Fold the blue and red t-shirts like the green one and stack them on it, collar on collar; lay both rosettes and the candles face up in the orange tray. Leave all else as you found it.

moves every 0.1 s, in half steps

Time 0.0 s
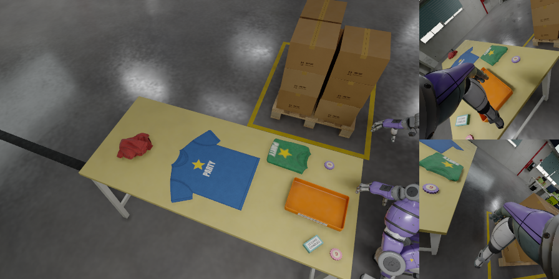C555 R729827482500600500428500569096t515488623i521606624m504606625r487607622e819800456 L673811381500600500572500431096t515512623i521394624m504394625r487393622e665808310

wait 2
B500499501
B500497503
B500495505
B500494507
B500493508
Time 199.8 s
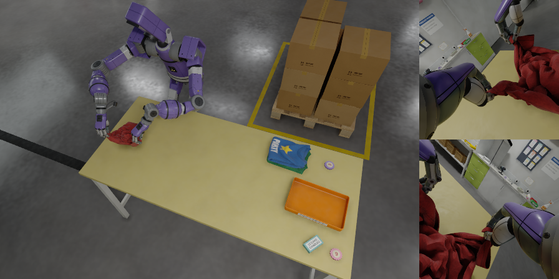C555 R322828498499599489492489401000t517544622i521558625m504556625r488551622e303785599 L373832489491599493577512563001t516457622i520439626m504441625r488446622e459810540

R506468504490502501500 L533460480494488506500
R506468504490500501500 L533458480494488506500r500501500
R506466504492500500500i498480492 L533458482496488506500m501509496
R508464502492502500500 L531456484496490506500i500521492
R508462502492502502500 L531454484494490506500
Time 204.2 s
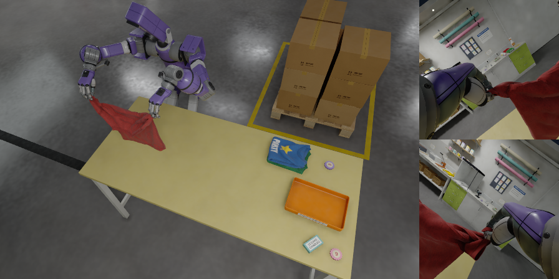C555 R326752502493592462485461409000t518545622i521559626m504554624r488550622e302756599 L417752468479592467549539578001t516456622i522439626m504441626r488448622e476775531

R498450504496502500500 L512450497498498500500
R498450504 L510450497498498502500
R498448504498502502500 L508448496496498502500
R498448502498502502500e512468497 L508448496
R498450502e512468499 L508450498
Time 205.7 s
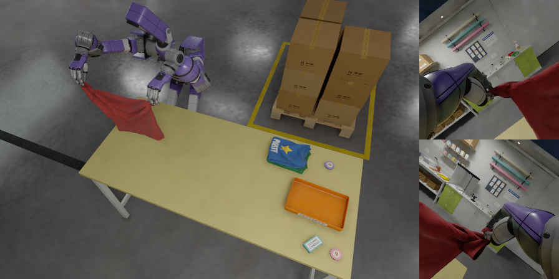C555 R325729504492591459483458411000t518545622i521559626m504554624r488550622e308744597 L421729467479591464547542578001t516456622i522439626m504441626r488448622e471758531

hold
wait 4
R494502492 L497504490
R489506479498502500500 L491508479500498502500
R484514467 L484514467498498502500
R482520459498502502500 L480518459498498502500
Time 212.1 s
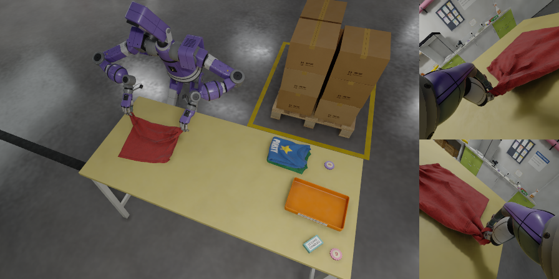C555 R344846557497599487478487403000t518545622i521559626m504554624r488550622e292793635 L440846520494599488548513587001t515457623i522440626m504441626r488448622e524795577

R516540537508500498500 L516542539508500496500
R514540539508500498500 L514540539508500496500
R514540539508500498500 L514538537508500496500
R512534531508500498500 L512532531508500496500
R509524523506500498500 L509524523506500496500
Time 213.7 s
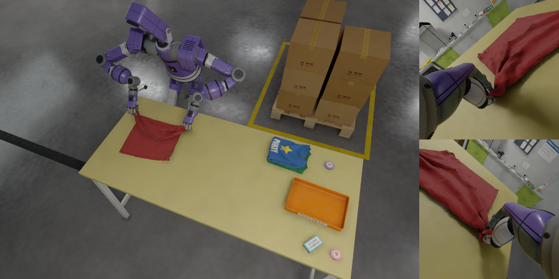C555 R348856567499600495477495403009t515535624i521559625m504559625r488559622e294797638 L444856530498600496548505588010t515466624i521441625m504440625r488441622e526793581

Rt500497500i500503500r500503500 Lt500503500m500498500r500497500
R500498502t500499500
Lt500499500
Rt500497500i500503500m500502500r500503500 Lt500502500i500498500m500497500r500497500
L500500502
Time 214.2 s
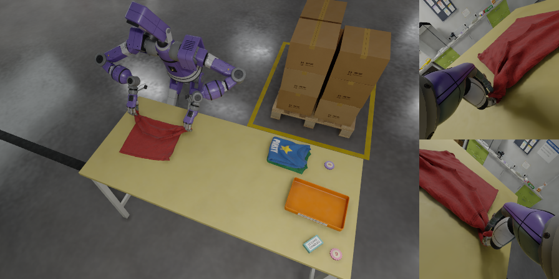C555 R348856567499600495477495403016t515532624i521562625m504563625r488562622e294797639 L444856530498600496548505588016t515469625i521438625m504438625r488437622e526793581

Rt500498500 Lm500498500r500498500
hold
Rt500498500i500503500m500503500r500503500 Lt500502500i500497500m500498500r500498500
Lt500502500
Rt500498500 L500498500m500498500
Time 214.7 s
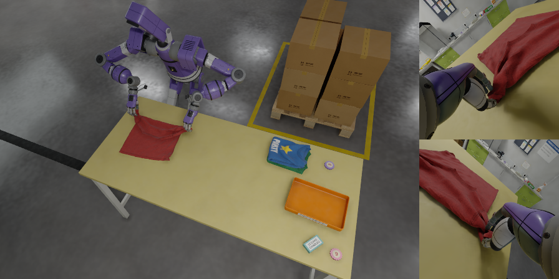C555 R348856567499600495477495403023t515528624i521566625m504566625r488567622e294797639 L444856531498600496548505588023t515472624i521434625m504434625r488434622e526793581

hold
Rt500497500i500502500m500502500r500502500 Lt500503500i500498500m500498500r500498500
Lm500497500r500497500
Rm500502500r500502500 Li500498500m500498500
hold
Rt500497500i500503500m500503500r500503500 Lt500502500i500498500m500498500r500498500
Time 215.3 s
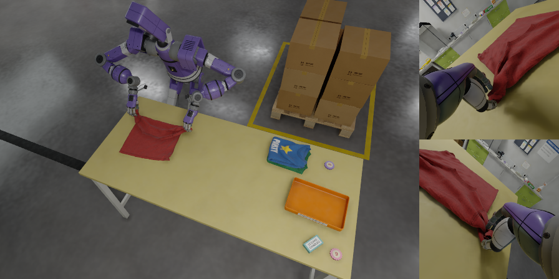C555 R348856567499600495477495403029t515525624i521569625m504569625r488570622e294797639 L444856531498600496548505588029t515475624i521431625m504431625r488430622e526793581

R500498502 Lt500503500i500497500m500497500r500498500
Lm500498500
Li500499500
hold
hold
R500486496502500500500t500498500i500501500m500501500r500501500 L500484498502500500500t500501500i500499500m500499500r500498500
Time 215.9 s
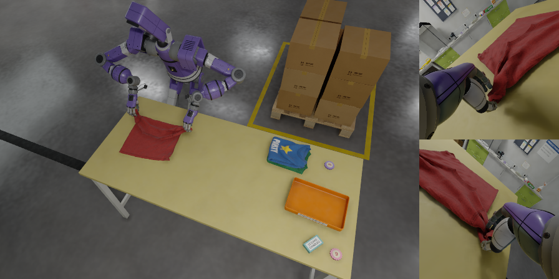C555 R348856567499600495477495403034t515523624i521571625m504571625r488572622e294797639 L444856531498600496548505588034t515478624i521429625m504429625r487428622e526793581

R498470492506500498500t500497500i500503500m500503500r500503500 L496468494504500498500t500503500i500497500m500497500r500497500
R495450484508500498500t500497500e489472479 L493450484506500496500m500497500r500497500
R491438475508500498500t500497500i500503500m500503500r500503500 L491440475506500494500
R488434465506500498500t501497500i500502500m500502500r500502500 L488436467506500496500t500503500i500498500m500497500r500497500
R488440459506500498500t501497500i500503500m500503500r500503500 L484440461506500498500i500498500m500498500
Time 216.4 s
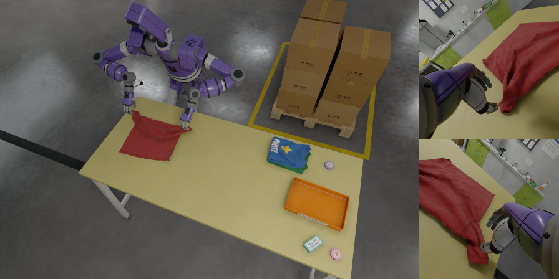C555 R346842561500600501477501403042t515518624i521576625m504575625r487576622e292791633 L442842525501600501548499588042t514481624i521425625m504424625r487424622e524790575

R487444455 L480442457504500498500t500503500i500497500m500497500r500497500
R487446451504500498500t500498500i500502500m500502500r500502500 L477448455504500498500
R485452447 L475452450t501502500i500498500m500498500r500498500
R485454441502500500500t500498500i500502500m500502500r500502500e505478456 L471454446502500498500t501502500i500498500m500498500
R486462439502500500500 L469460444m500499500
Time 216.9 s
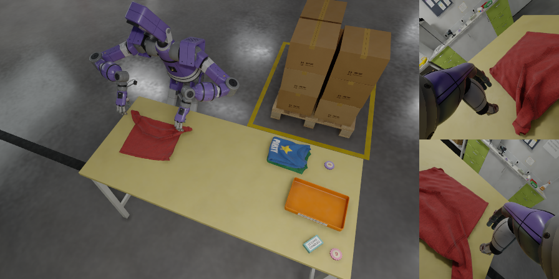C555 R342828548501600504477504403048t515515624i521579625m504579625r487579622e292786624 L435828512502600504548495588048t515485624i521422625m504421625r487421622e513800563

R484464435 L469464442m500499500r500499500
R484470435 L469470440500500500500t500501500
R484474435500500500500 L469474442
R487482445 L473482450
R490488461 L480490465
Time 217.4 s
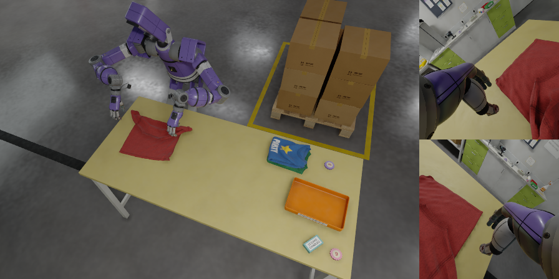C555 R339822532501600505477506403049t515515624i521579625m504579625r487580622e296784612 L428822498502600505548494587049t515485624i521421625m504421626r487420622e499803551

R495494480 L491496481500500500500
hold
hold
L500498500
R500502498 L498500498
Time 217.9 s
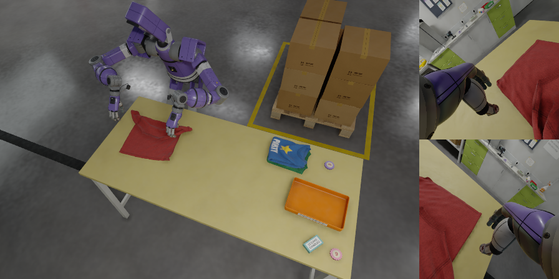C555 R338821530501600505477505403049t515515624i521579625m504579625r487580622e296784611 L427821497502600505548494587049t515485624i521421625m504421626r487420622e497804549

R501504488 L494502494498506500500
R499506476 L489504487498514500500
R500508460498500500500 L481510479498522502500
R499512448496502502500 L474514472498528502500
R499518446e518504467 L474518472498528502500
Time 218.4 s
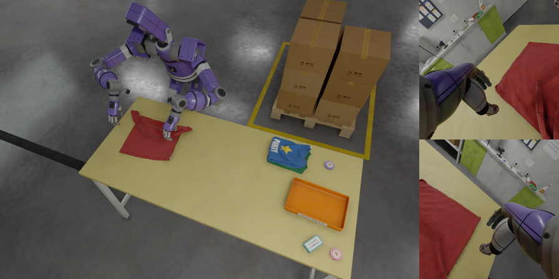C555 R338824521501600504477504403049t515515624i521579625m504579625r487580622e299785605 L422824492503600503562496578050t515486624i521421625m504421626r487420622e494804548

R499522448496500502500e518504471 L476520473496528504500
R499522450 L477524475496530504500
R499524452496502500500i500499500m500499500r500499500 L477526475498530502500t500499500m500501500
R499528456496502500500 L477528477498530502500
R498530458 L479528477498530502500
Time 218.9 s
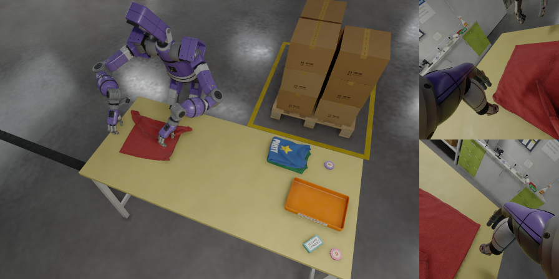C555 R338830508500600501476501403049t515515624i521578625m504579625r487579622e305787598 L416830485501600500581499558049t515485624i521421625m504421625r487420622e488806545

R500532462 L481530477498530502500
R500532464498500502500t500501500 L483532477500530502500i500501500r500501500
R500534466 L483536479500530500500
R500536468498500500500 L483536479500530500500t500499500m500501500
R502542472 L485540481498530500500
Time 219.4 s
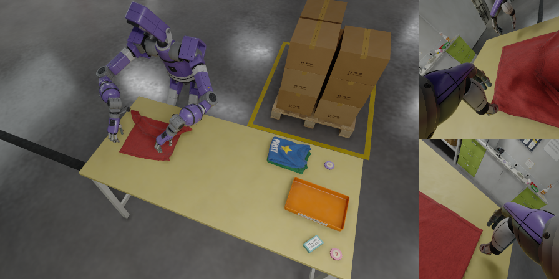C555 R337839499500600501476501403048t515515624i521578625m504578625r487579622e311791592 L412839479500600501594500534047t515484624i521422625m504422625r487421622e479806542

R500544474r500499500 L487544481498530500500r500501500
R501548476i500499500m500499500 L487550483500530500500
R501550478e521514485 L487550483500528500500
R501544484 L491544487500524500500
R499530488 L494532492498518500500
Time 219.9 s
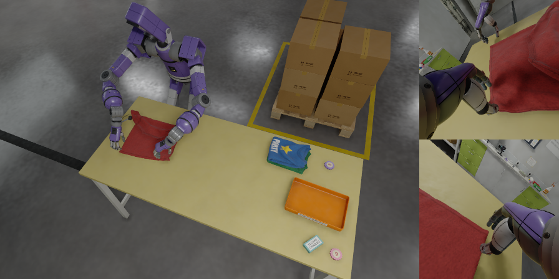C555 R338851494500600501476501403047t515516624i521578625m504578625r487578622e316795588 L408851475500600501600500510047t515484624i521422625m504422625r487422622e468806539

R500516494 L496516496
hold
L500500500500500500500
hold
hold
R500504502 L500504500
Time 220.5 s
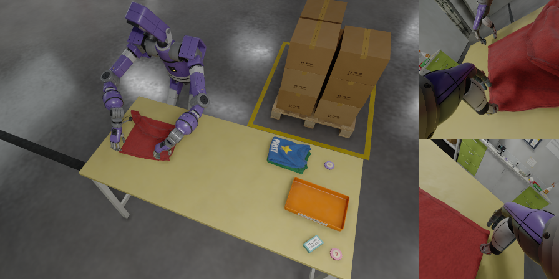C555 R338853493500600500476500403047t515516624i521578625m504578625r487578622e317796587 L408853475500600500600500507047t515484624i521422625m504422625r487422622e466806538

R500510502 L500508500
R500516502 L498514500
R502518502 L498518500
R502520502 L498520500
R500520502 L498520500
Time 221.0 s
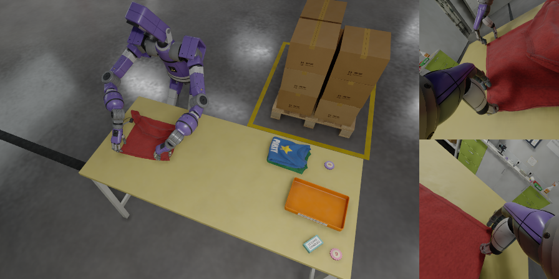C555 R338857494500600500476500403047t515516624i521578625m504578625r487578622e318798588 L408857475500600500600500507047t515484624i521422625m504422625r487422622e465807539

R500520502 L498520502
R500520502 L500520502
R502516502 L500516500
R502512502 L498512500
L498506500
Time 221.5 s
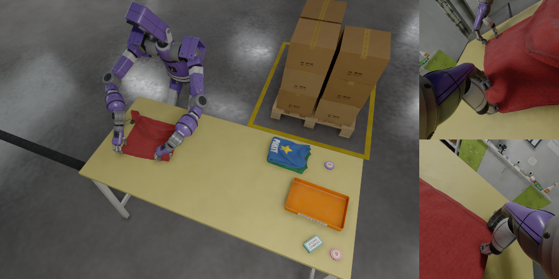C555 R338861494500600500476500403047t515516624i521578625m504577625r487578622e319800588 L407861475500600500600500507046t515484624i521422625m504423625r487422622e463808539

Rt500503500i500498500m500498500r500498500 Lt500497500i500502500m500502500r500502500
Rt500506500m500499500r500495500 L498504500t500495500i500503500r500506500
Rt501516497i500492499m500496499r500495500 Lt501485498i500508499m500504499
Rt502527493i500485497m501492498r500496500 L496504500t502474493i499514497m500508498r500505500
Rt503529491i500482496m501490498r500496500 L496504500t502470490i499518496m500510498r500504500
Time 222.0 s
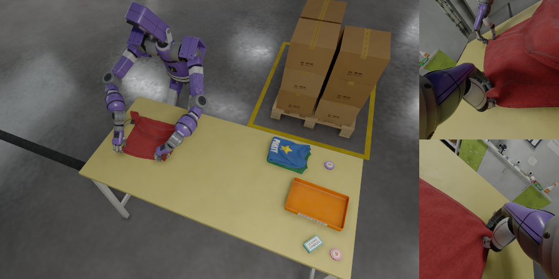C555 R338861494500600500476500403016t516537620i521566623m504571623r488572622e319800588 L407861475500600500600500507017t517463621i521434623m504430624r487429622e463808539

Rt502520493i500486497m500491499r500495500 L496502500t501480493i500514497m500509499r500505500
Rt501510497i500491498m500493499r500493500 L496502500t500493499m500507500r500506500
Rt500503500i499494499m500495500r500493500 L496500500t500500501i500505499r500507500
Rt499501501i499495500m500497501r500494500 L496500500t499502502i500504500r500506500
Rt499499502m500498501r500495500 L494502500t499504503i500502501m500502501r500505500
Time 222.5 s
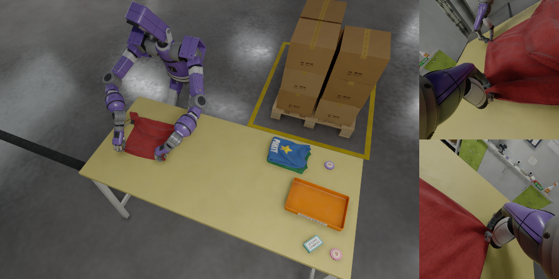C555 R338861494500600500476500403002t517544619i520560623m504562623r488563622e319800588 L406861475500600500600500507003t517457620i521440623m504438623r487438622e462808539

Rt499501501m500498501 L494502498t499502502
Rt500501500m500498500r500497500 L494502500t500500501i500502500m500502501r500503500
Rt500503499i500495499m500497500r500497500 L494502500t500497499i500503499m500502500r500503500
Rt500504499i500494499 Lm500502500r500503500
Rt500508497i500492498m500497499 L494502500t500494498i500504499m500502500
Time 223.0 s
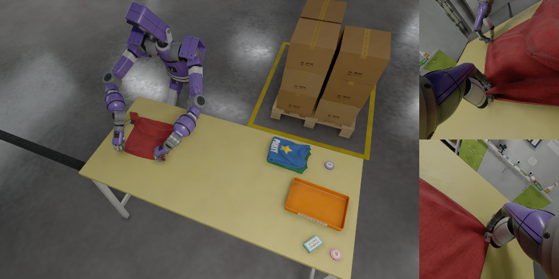C555 R338861494500600500476500403001t516543621i520559624m504559624r488558622e319800588 L405861475500600500600500507002t516459621i521442623m504441624r487443622e461807539

Rt502517493i500487495m500494498r500498500 L494502500t501487495i499509498m500504499
Rt502518492i500486495m500494498 L494502500t502481492i499512496m500505498
Rt502519491i499485494m500493498 L496502500t502479490i499514495m500507498r500501500
Rt502520491i499484494r500498500 L494502498t502478489m501507497r500502500
Rt502520490m501493497 L494502498t503477489i500515494m501507497
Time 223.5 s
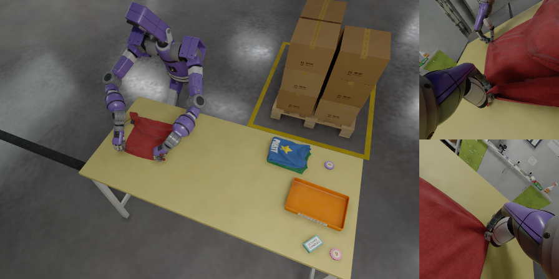C555 R338861494500600500476500403000t517544621i521559625m504557624r487556622e319800588 L403861475500600500600500507000t516458622i520442624m504444624r487445622e460807538

Rt502521490i500482494r500498500 Li500516494m501507497r500502500
Ri499482493m501493497 L496504500
Rr500499500 L498504500t502476488m500508497r500502500
Rt501522489i498481493r500498500 Li498517493
Rm500493498
Ri500481492m500493497
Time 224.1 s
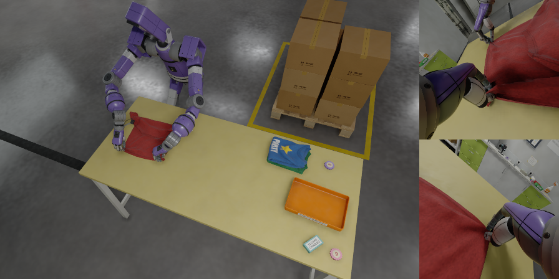C555 R338860494500600500476500403000t517544622i519559626m505555624r488553622e319800588 L403861475500600500600500507000t517458622i521442625m504444624r487447622e459807538

Rt502523488i501481492m500492497
Rt502524488i500480492r500499500 Lm500508497
hold
Lr500501500
Lt503475488i499518493
R498500500 L500498500
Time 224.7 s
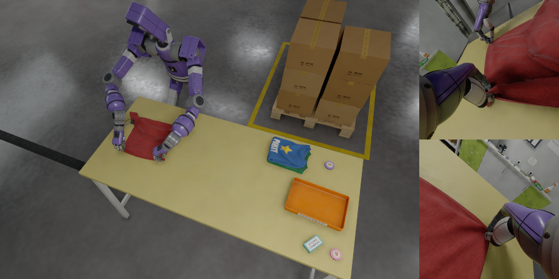C555 R338861494500600500476500403000t516544622i516559626m504553624r488552622e319800588 L403861475500600500600500507000t516458622i520443625m504445624r487448622e459807538

R498490502 L502488502t503474488
R500474504 L502474506t503474487i500519492m501508496r500501500
R502456506t503524488 L503458510
R504448508 L503448512m501509496
R503448510e482474505 L503448512t504474487
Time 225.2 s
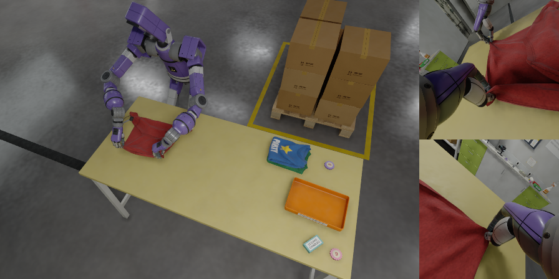C555 R339853495500600500476500403000t516544622i516559626m504554624r488552622e316798589 L403853477500600500600500507000t515458622i517442625m504445625r487449622e464807539

R503448510500500500500r500499500e482474505 L503450512
R503448510498500500500e482476507 L505448514500498502500e530488500
R505450512498498500500 L505448516500496504500
R505450512498498502500 L505450516502496504500
R505450514496498502500 L505452516502496504500
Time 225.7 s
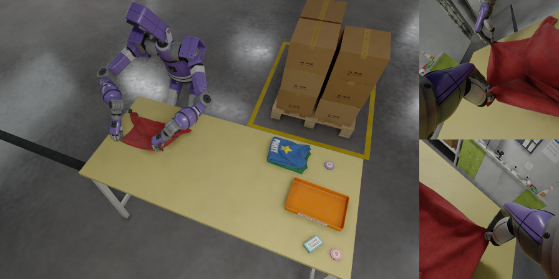C555 R340839499499600498477498403000t516544622i516559626m504554624r488551622e312792591 L404839481498600500600502510000t515458622i517442625m504445625r487449622e471805539

R503450512 L505450516500494504500
R503450514496498500500 L507450518500494506500
R505452514496498502500 L507452518500494506500
R505452514494498502500 L507454518500492506500
R505450514494498502500 L505452520500490506500
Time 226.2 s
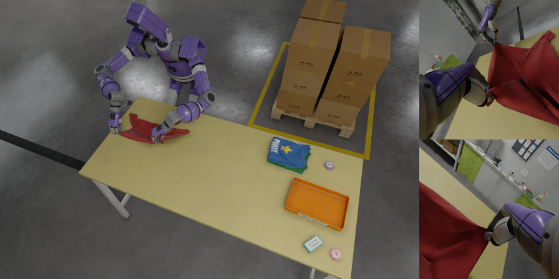C555 R341826502498600493479493403000t516544622i516559626m504554624r488551622e308788594 L406826485493600498599507515000t515458622i517442625m504445625r487449622e477803540

R503452516494498502500e483478513 L507452520500490508500
R505454518492496502500e483478513 L507452520500490508500
R505458516 L509458519500492508500
R505468512496498500500 L505468516500494506500
R502480508496498500500m500493497 L503480510500496504500
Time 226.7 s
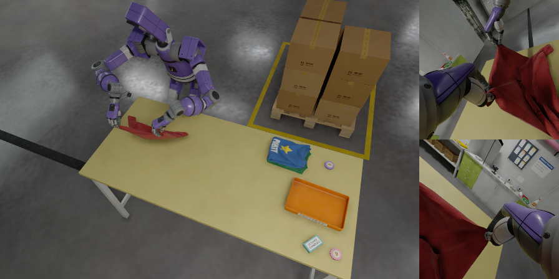C555 R342815506497599487481487403000t516544622i516559626m504554624r488551622e304783597 L407815490487599497596513523000t515458622i517442625m504445625r487449622e484803542

R500492504
R500498500500500500500m501493497 L500498500
Rt503524488
hold
Ri504479491
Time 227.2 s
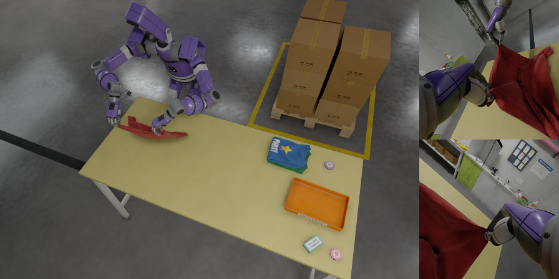C555 R342814506497599486481486403000t516544622i516559626m504553624r488551622e304783597 L407814491486599497596514524000t515458622i517442625m504445625r487449622e484802542

hold
Rt501524487i500478491
Rt500524487m500494497r500499500
hold
hold
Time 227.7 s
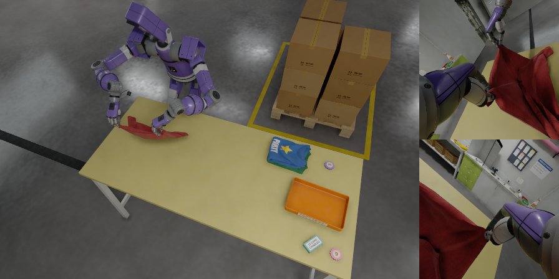C555 R342814506497599486481486403000t517546622i517560626m504552623r488550622e304783597 L407814491486599497596514524000t515458622i517442625m504445625r487449622e484802542

hold
Ri503477491
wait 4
R500490502498500500500 L502490502500498502500
R500476502496498500500 L502476506500496502500
R500460504496496502500 L503460510498494504500
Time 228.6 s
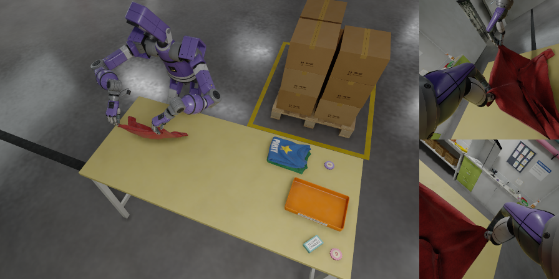C555 R342811506498599485482484403000t517546622i516559626m504551623r488550622e303782598 L407811491485599496596515525000t515458622i517442625m504445625r487449622e484802542

R502452504494496502500 L505452512498494506500
R502446504494496502500 L505448512498494508500
R502446504494494502500 L505446512500494508500
R500446504494494502500e492474508 L503444512500492506500
R500444502492494500500 L503444512498492506500
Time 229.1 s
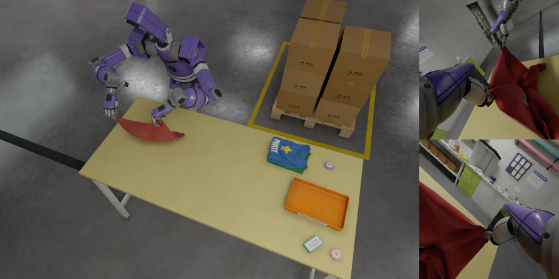C555 R343797507497598479487479403000t517546622i516559626m504551623r488550622e302777598 L408797495480598493593521531000t515458622i517442625m504445625r487449622e487798541

R500444502492494500500 L503444512498492506500
R502446502494494500500 L503446510498494508500
R500446502494494502500 L501446510498494508500
R500446500494496502500 L501446510498494506500
R500446502494496502500 L502446508498494506500
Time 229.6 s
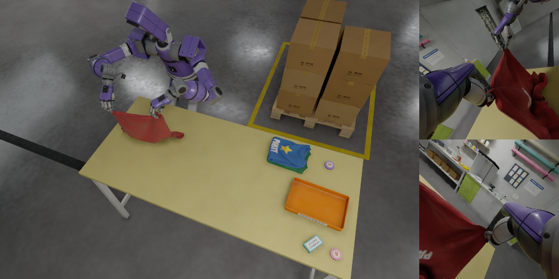C555 R343782507497596473492473404000t517546622i516559626m504551623r488550622e301772599 L409782497475596489589528536000t515458622i517442625m504445625r487449622e488794540

R500446502494494500500 L502446508498494506500
R500444500492494500500e496474506 L502446508498492506500
R500444498492494500500 L500444506498492506500
R498446498494494500500 L500444506498494506500
R498446496494494500500 L500444506498494506500
